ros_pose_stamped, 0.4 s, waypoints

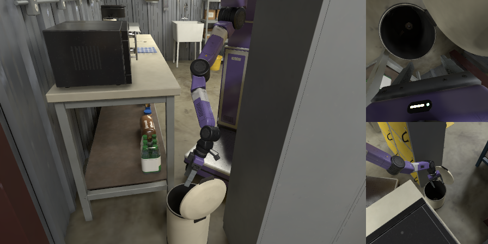R 892 96 512, 36 -23 -90, 83 52 20, 85. Camera 1643 544 1306, -74 -47 -48, -55 84 2
pose: {position: {x: 0.8921, y: 0.0964, z: 0.5117}, orientation: {x: 0.490, y: 0.843, z: -0.010, w: 0.219}}
gripper: {position: 0.0845}

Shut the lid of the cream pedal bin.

pose: {position: {x: 0.9418, y: 0.1355, z: 0.5841}, orientation: {x: 0.498, y: 0.838, z: 0.034, w: 0.223}}
gripper: {position: 0.1100}
